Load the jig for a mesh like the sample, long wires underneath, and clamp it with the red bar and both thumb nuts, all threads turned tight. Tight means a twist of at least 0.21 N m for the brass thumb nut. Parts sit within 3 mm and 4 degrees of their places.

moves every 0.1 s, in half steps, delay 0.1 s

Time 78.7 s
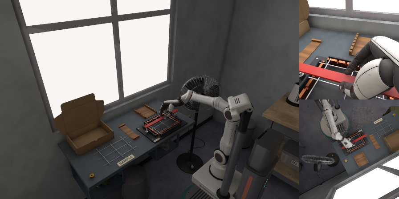C531 R529752598456582463435499576008t523546676i524586678m509564589r485561579l469559572e634683512

R502500500
R502504500
R502510500502502498500
R504512501
R504510501502502498500
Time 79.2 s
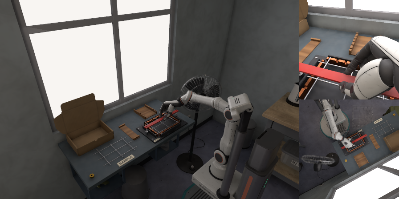C531 R529754598456582464435499576008t523546676i524586678m509564589r485561579l469559572e634683512

R502506500
hold
hold
hold
R502502498
R502506498
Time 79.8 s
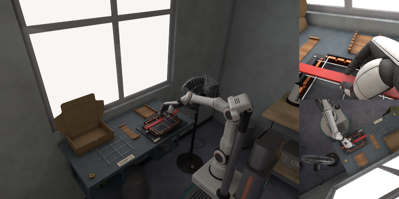C531 R529756598456583465436499577008t523546676i524586678m509564589r485561579l469559572e634683512

R502508498500500502500
R502510500
R502514500
R502516500
R502516500
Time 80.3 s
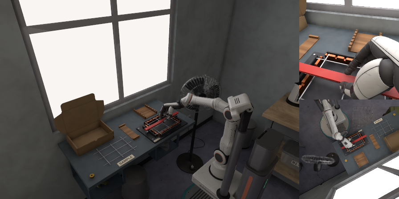C531 R529759598456582465436498577008t523546676i524586678m509564589r485561579l469559572e634684512

R502516498
R502510498
hold
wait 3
R500498500t503520494i502481493
Rt500499500i500499500
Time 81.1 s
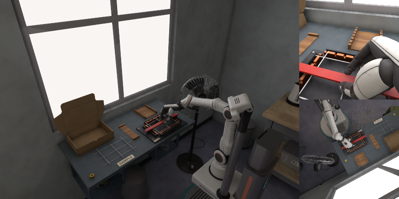C531 R530762598456582465436498577008t523546676i523586678m509564589r485561579l469559572e633684513

Ri500501500
Rt500499500i500501500
Rt500499500i500502500
Rt500497500i500503500
Rt500492500i500508500m500499506r500498505l501498505
